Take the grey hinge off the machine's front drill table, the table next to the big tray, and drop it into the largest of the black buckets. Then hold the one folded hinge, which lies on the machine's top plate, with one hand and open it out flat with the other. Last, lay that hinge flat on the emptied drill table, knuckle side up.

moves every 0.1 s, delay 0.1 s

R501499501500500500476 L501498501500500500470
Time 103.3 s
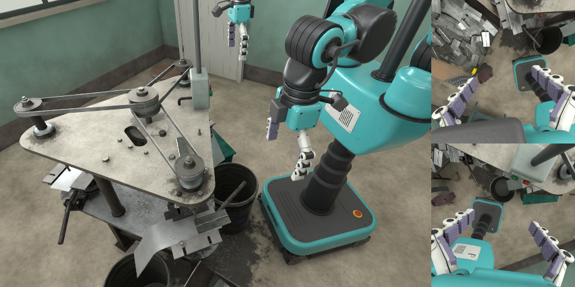C543 R517589463500600500475500597116e608481489 L537600344500600500475500597116e617487389

R495496488499500503500 L494507507499499502500
R485492468498500508500 L484521516498498505500
R477488451497500512500 L474533523498497507500
R473487443496500514500 L470538525498496508500
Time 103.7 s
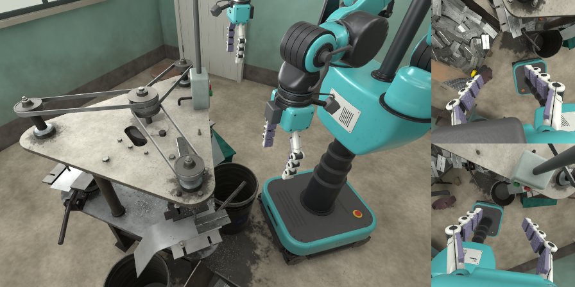C543 R514587456494600499475500597092e608481488 L533605347497600498474501596086e615488389

R473486442496500514500 L470538526498496509500
R473486442496500514500 L471538527497496509500
R473486442496500514500 L471537528497497509500
R473486442496500515500 L471537528497497509500
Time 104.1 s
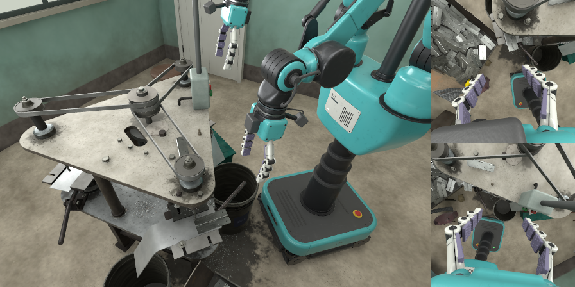C543 R502582432476597495475499597092e605483482 L521622358485599494468501595086e603495390

R472486442495500515500 L470537527498497509500
R472485442495500515500 L471538527498496509500
R473485442495500515500 L478529521498497507500
R473486442496500515500 L488515512
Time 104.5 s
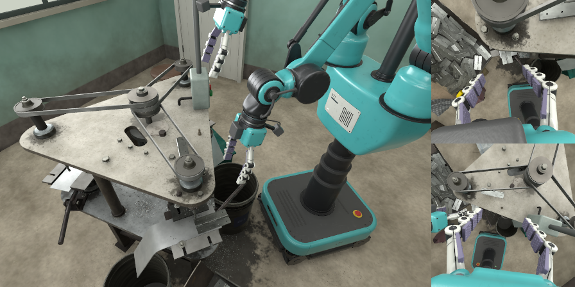C543 R493578414461592491476499597092e601485476 L511634366476597491464500593086e594501391

R479488455496500512500
R489492475
R497496492
hold
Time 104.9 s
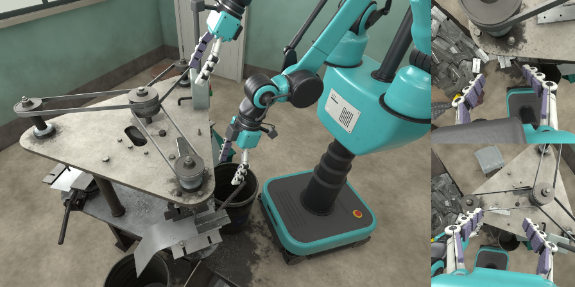C543 R486575399450586488476500597092e597488470 L509637368474596490464500593086e590504392

hold
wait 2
L501498501
R501497502 L501497501
R501496503
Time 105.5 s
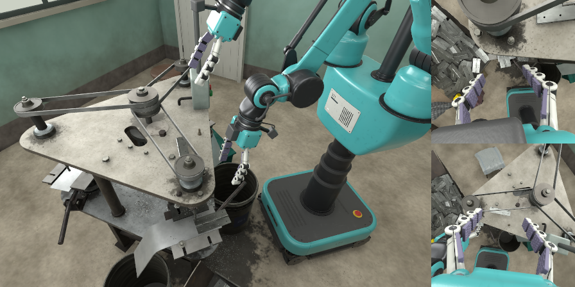C543 R486575399450586487476500597092e597488470 L509637368474596490464500593086e590504392

L501497501
hold
hold
hold
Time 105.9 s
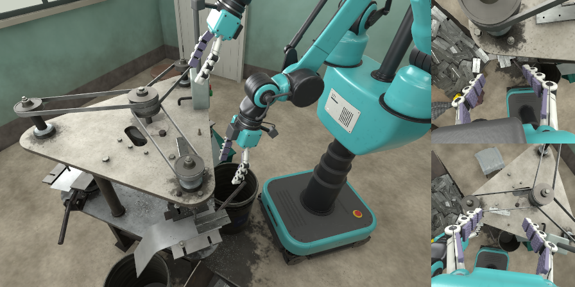C543 R486575399450586487476500597092e598488470 L509636368474596490464500593086e591504392

R501500501 L501500501
R501504501e497507498 L501504501e498507499
R501510501e498513498 L501509501e498513500
R501516501e498520498 L500515501e499520500
R501521501e498524498 L500521501e499525500
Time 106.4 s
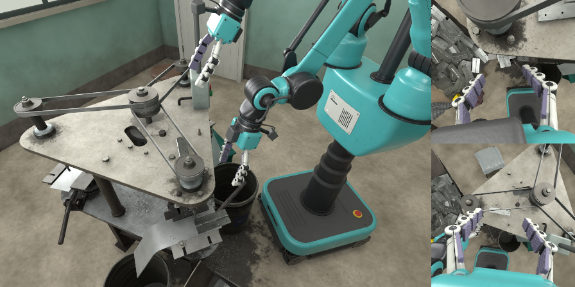C543 R486578399450586487476500597092e598489470 L509639368474596490464500593086e590506392

R501525501e497527498 L501526501e496529499
R501530501e496528497 L501531501e494532498
R501529501e496528497 L501528501e495530499
R501526501e497527498 L501525501e497528499
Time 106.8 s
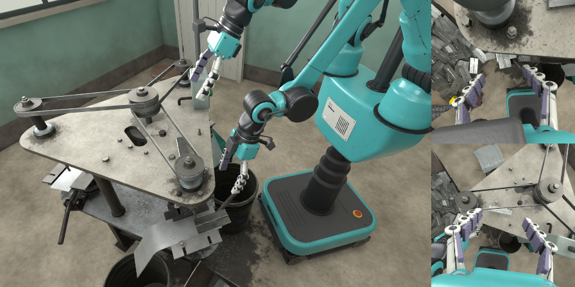C543 R486589399450586487476500597092e597501470 L509651368474596490464500593086e589518392

R501523501e498527498 L501522501e499527499
R501522501e498527498 L501523501e499527499
R501523501e498527498 L500524500e498528499
R501524501e497527498 L500525500e497528499
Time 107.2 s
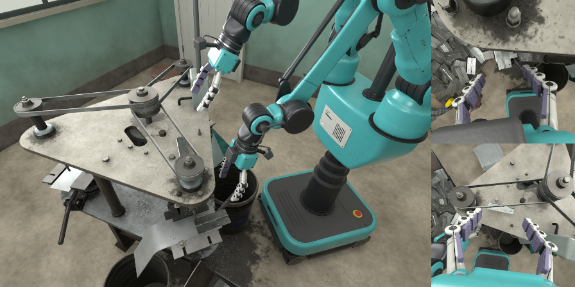C543 R486597399450586487476500597092e597508470 L509659368474596490464500593086e590525392

R501523501e498527498 L501523501e499527499
R501525501e497527498 L501524501e498528500
R501523501e498527498 L501522501e499527500
R501525501e497527498 L500524501e498528499
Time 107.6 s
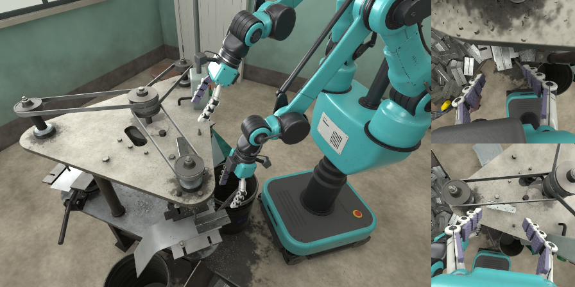C543 R486608399450586487476500597092e597519470 L509669368474596490464500593086e590537392

R501523501e498527498 L500524501e498527499
R501523501e498526498 L501523501e498527499
R501523501e498527498 L501524501e498527499
R501523501e498527498 L501523500e499527499
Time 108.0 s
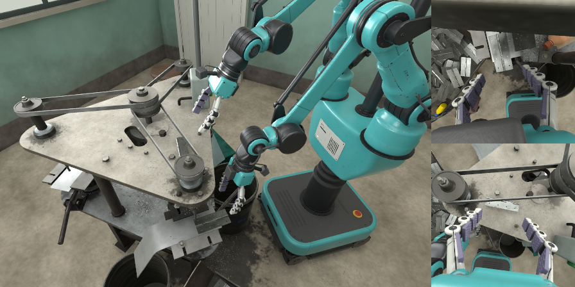C543 R486616399450586487476500597092e597526470 L509678368474596490464500593086e590544392

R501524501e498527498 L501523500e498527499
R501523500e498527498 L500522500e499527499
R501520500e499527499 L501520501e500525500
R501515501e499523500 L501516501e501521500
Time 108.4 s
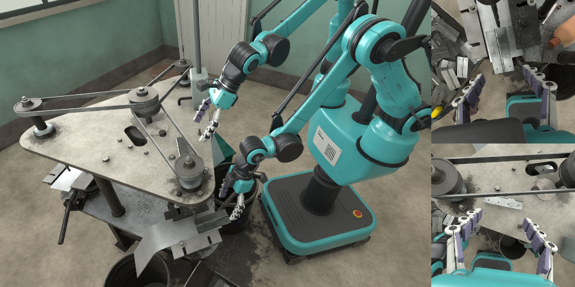C543 R486625399450586487476500597092e597536470 L509687368474596490464500593086e590553392

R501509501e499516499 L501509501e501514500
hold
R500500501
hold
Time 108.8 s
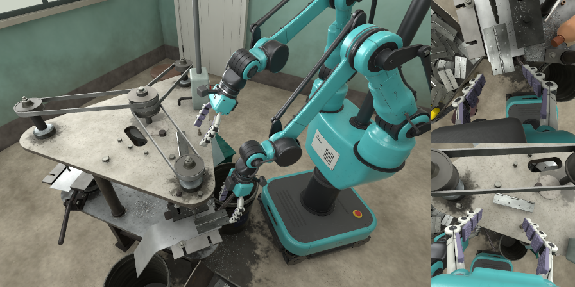C543 R486629399450586487476500597092e598542470 L509690368474596490464500593086e591558392

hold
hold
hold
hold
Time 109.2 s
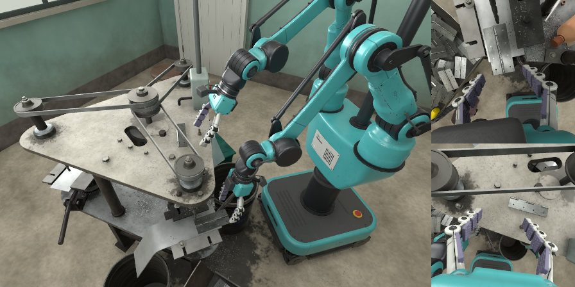C543 R486629399450586487476500597092e598542470 L509690368474596490464500593086e591558392

R491503509500501500500 L499509500
R482507517500502500500 L498519499
R474510524500503500500 L497525499
R473510525500503500500 L496523499
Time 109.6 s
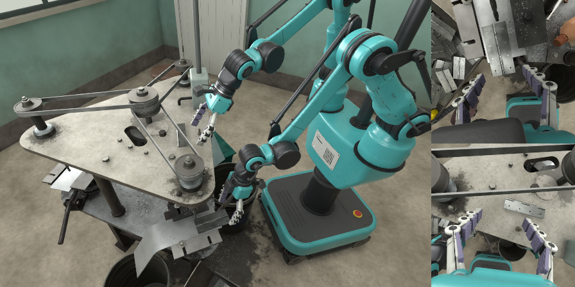C543 R482631403450586488477500597092e596543470 L509695368474596490464500593086e589560391

R474509525500503500500 L497519499
R475509524500503500500 L497516498
R477511520500503500500 L498510499
R481512515
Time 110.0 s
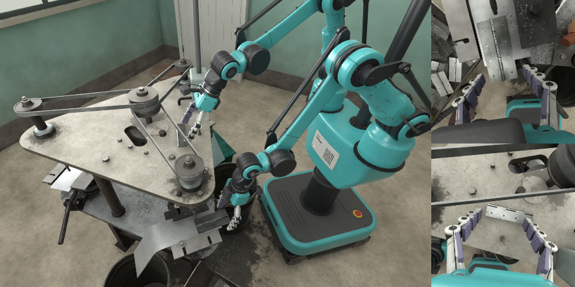C543 R471636412450586490481500598092e589546470 L507703367474596490464500593086e583567390

R487513508
R492512503500501501500
R496508501
hold
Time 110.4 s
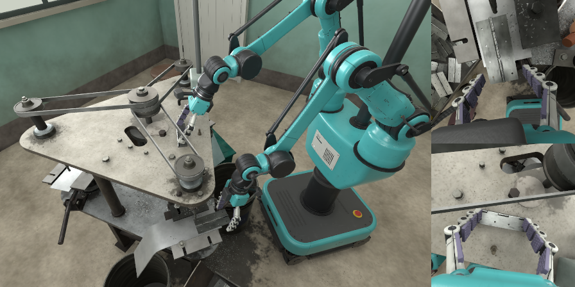C543 R467639414449585491483500598093e585548469 L507703367474596490464500593086e583567390

L500499500500500500460
L500499500500500500460
L500499500500500500460
hold
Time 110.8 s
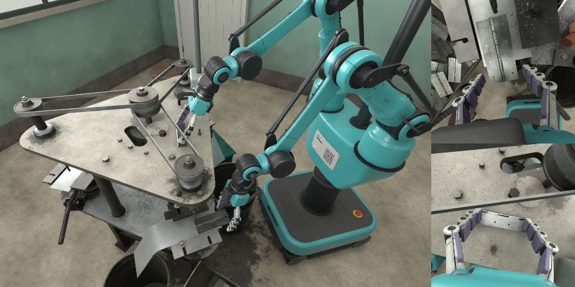C543 R467640414449585491482500598094e585548469 L507703367474596490464500593080e583568390

L500499501500500500470
L500499501
hold
hold
L500499501500500500493
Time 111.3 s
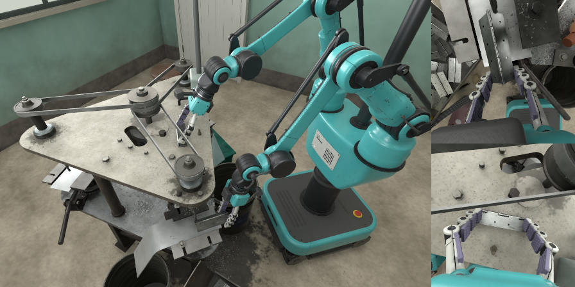C543 R467640414449586491482500598094e585548469 L507703367474596490464500593046e583568390

L500499501500500500504
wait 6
L499500500
hold
hold
hold
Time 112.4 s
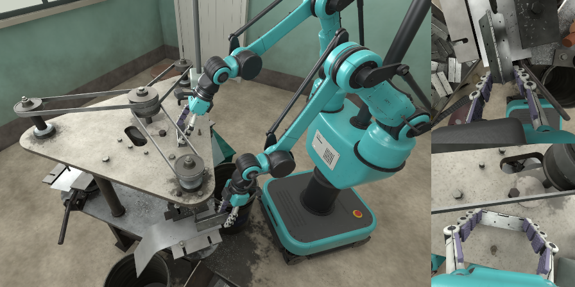C543 R467639414449585491482500598094e585548469 L507703367474596490464500593045e583568390

R504502498500492500500 L510496506
R510502495500484500500 L522492513501501499500
R514501493500479500500 L533483525501502496500
R515501492500477499500 L538476536501504493500
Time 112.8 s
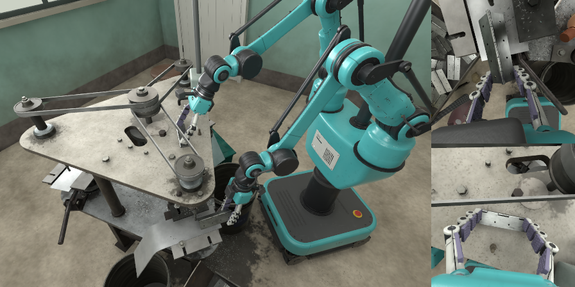C543 R469639413451585483468500595093e587547471 L513701371475596491465500594045e585564392

R514502492500477499500 L536475546502505492500
R514502492500477499500 L532479553502506491500
R514502492500477499500 L526486558502506491500
R514502492501476498500 L521492561502506491500
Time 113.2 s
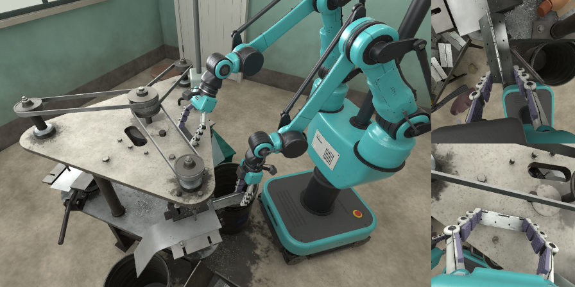C543 R474639410458586471443499582093e588545473 L525693389485599494471502596045e592555401

R514502491501476498500 L518497563503506491500
R514502491501476498500 L517499564503506491500
R514502491501477499500 L516502564503506491500
R514502491501477499500 L515507564503506491500
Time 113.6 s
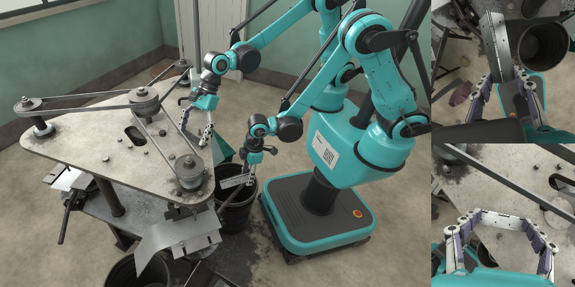C543 R479639408469587462422499562093e587546474 L532693412496600497479502598045e593554411

R514502491501476498500 L514513563502505492500
R514502491502476498500 L513519561502504493500
R514502491502476498500 L511526559502504494500
R515502490502477499500 L510531556502504495500
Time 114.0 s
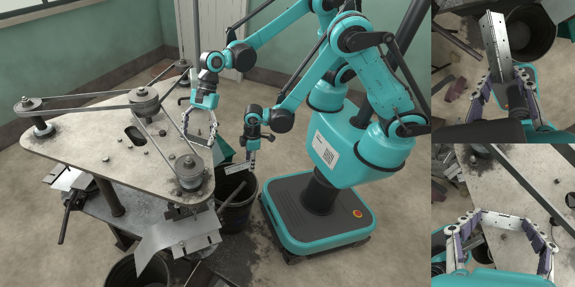C543 R483640405482588457407499538093e585547474 L537700434505600499484502599046e588560423

R515502490502477499500 L509534554502504495500
R515502490502476499500 L509536551502503495500
R515502490503476499500 L507541543502503495500
R514501491503478499500 L504545534502503495500
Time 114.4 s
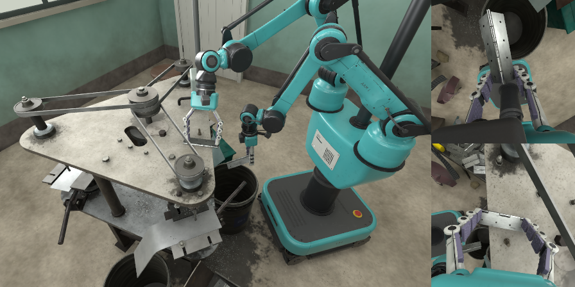C543 R488640402495590456401499510093e582549472 L540714453512599500489501599046e581573434

R511501493502485499500 L501548523502503496500
L499547515501502496530
R504501498500497499500 L499532508501501498500
L500515503
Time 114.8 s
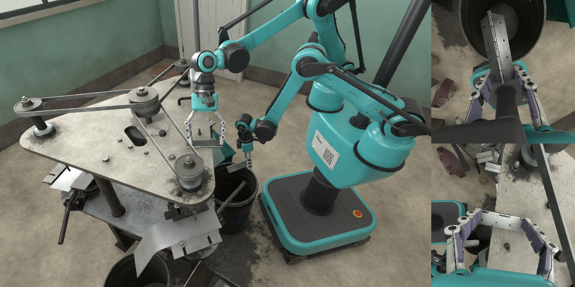C543 R490640401500591458400499497093e581550471 L539730460517599501492501600054e576586439

hold
R502502498
hold
hold
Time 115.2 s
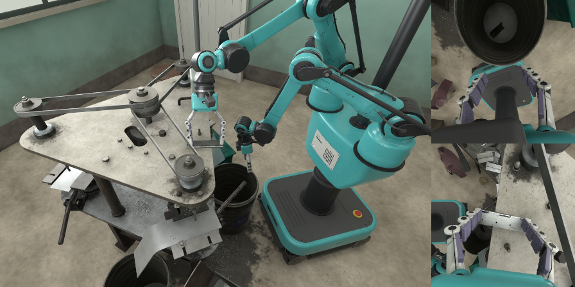C543 R490640401501591458400499497093e581550471 L540732460517599501492500600076e574590440

hold
hold
L500498499
hold
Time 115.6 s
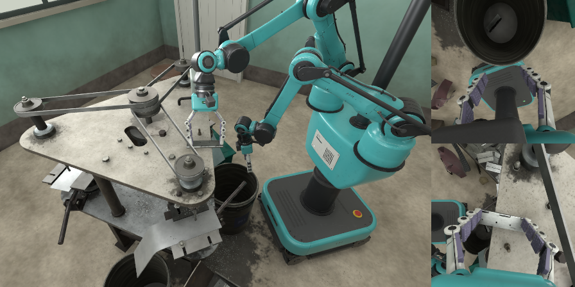C543 R490640401501591458400499497093e581550471 L540732460517599501492500600076e574590440

hold
hold
R502482501500500499504 L501476495499501502500
R504463504501499500490 L501453490498501504500
R511447512504495501460 L502437487497501506500
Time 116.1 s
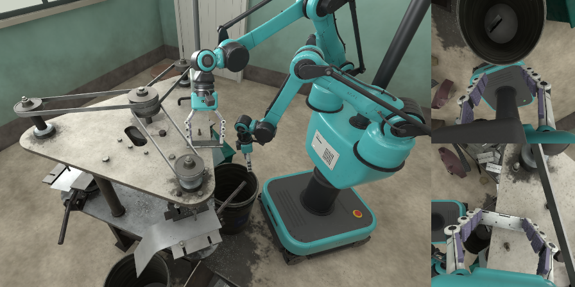C543 R490635401501591458400500496097e583549472 L539725458515599500493501600076e577583439

R518444520507490502460 L502435487497501506500
R522445526510487503466 L501436485497502506500
R524445529511486504500 L498437483497502506480
R526445530512485504500 L496438478497501507500
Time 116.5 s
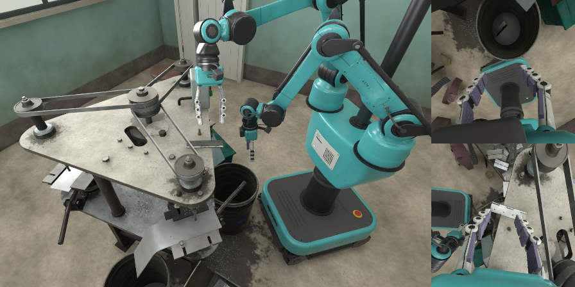C543 R497615410503595468402497482046e591543476 L539702453508600496494504600076e589563433

R526445530512484504500 L493439474497501507500
R526447531512484503500 L490442469497501507500
R526448532511485504500 L487445466497502507500
R526449536511486503500 L485447464496501507500
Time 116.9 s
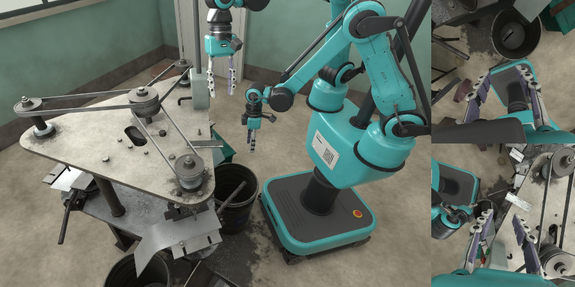C543 R505598420504598481406497465047e598540479 L536683444501600493495507600056e600551427

R525450538510487503500 L484447463496501507500
R524453541508490502500 L483448462496501506500
R523456544505493502500 L483448461497502507500
R523459547504496501500 L483448461497502507500
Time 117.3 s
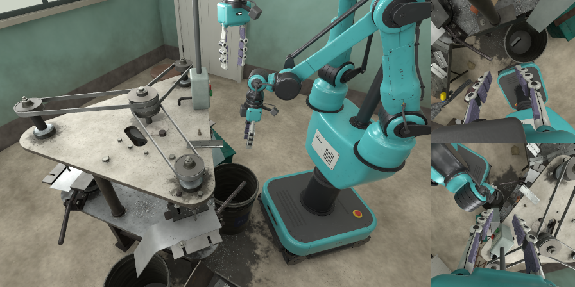C543 R514579436502600493413498451047e608536485 L530662429492599489497511599056e616540417

R523460549503496501500 L483448462496501507500
R523461549504496501500 L482449462496501507500
R522462549504496501500 L479451462496501507500
R522462549504496501500 L472457465496501507500
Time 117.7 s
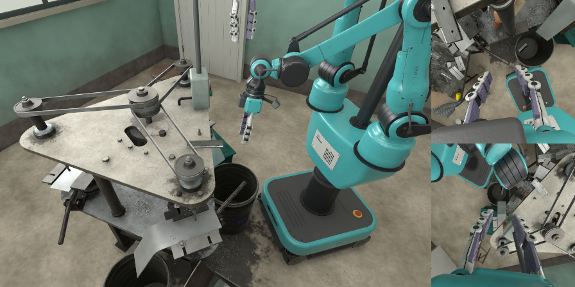C543 R521566452501600496415498447047e614534489 L524646418485598486497514599056e624537413

R521464546503496501500 L464466468496501507500
R515475532 L457476473497501507500
R507488516502499500500 L456483477497501506500
L469490485498501504500
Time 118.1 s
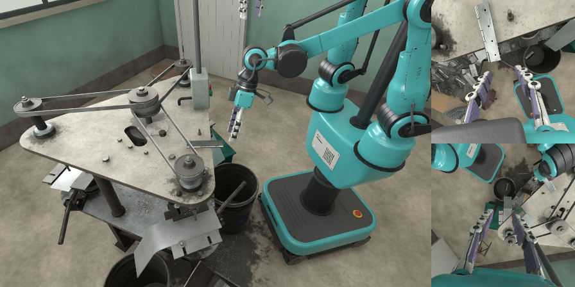C543 R528555467499600499418499443047e620533492 L509634406477596482497518598056e622537410

L485495492
L497497498499500502500
hold
hold
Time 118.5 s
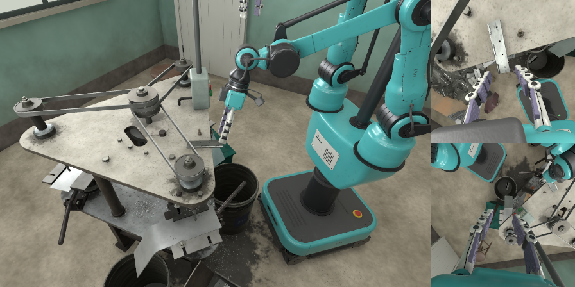C543 R527555467500600500418500443047e620533492 L505633404475595481497519598056e621538410

L500499500
hold
R502499499
R502499498
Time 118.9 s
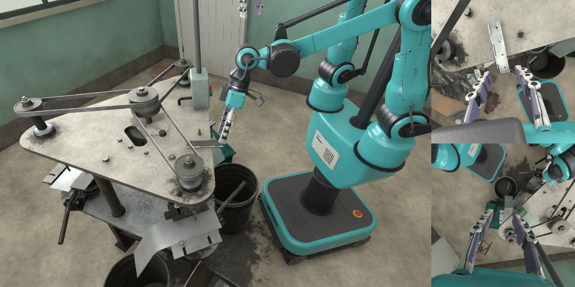C543 R527555466500600500418500443047e620533492 L505633404474595481497519598056e620538410

hold
hold
hold
hold
L499510498
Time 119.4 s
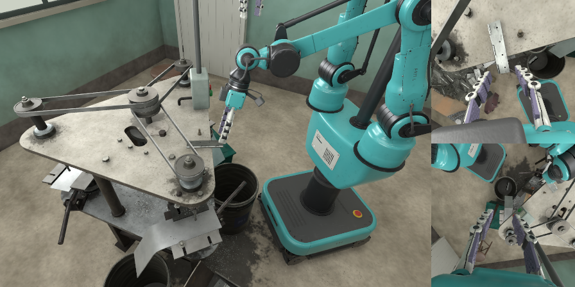C543 R527555466500600500418500443047e620533492 L505633404474595481497519598056e620538410

L496520496
L494526494
L494523495
L497514497
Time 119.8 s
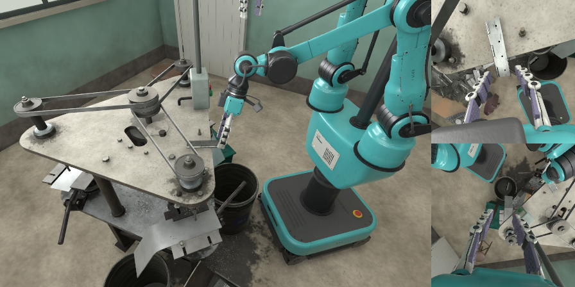C543 R527555466500600500418500443047e620533492 L503641402474595481497519598056e615540410

hold
hold
L501498500500500500460
L501498500500500500460
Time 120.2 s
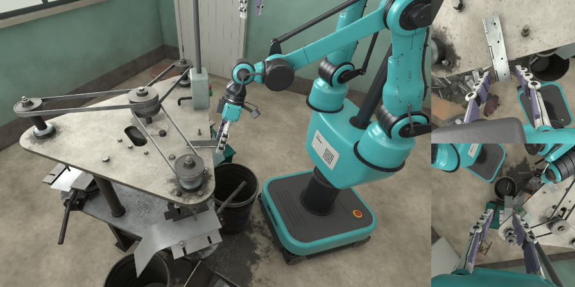C543 R527555466500600500418500443047e620533492 L502643402474595481497519598056e614541410

L501498500500500500460
L501498500500500500460
L501499500500500500490
L501498500500500500490
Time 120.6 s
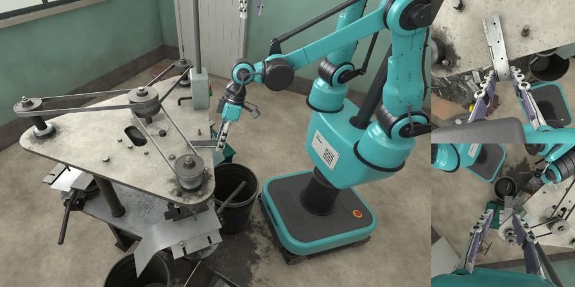C543 R527555466500600500418500443047e620533492 L502643402475595481497519598031e614541410

L501499500500500500490
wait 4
L501488500
L500476500500501501500
L499464500501502504500
L499460500503503508500
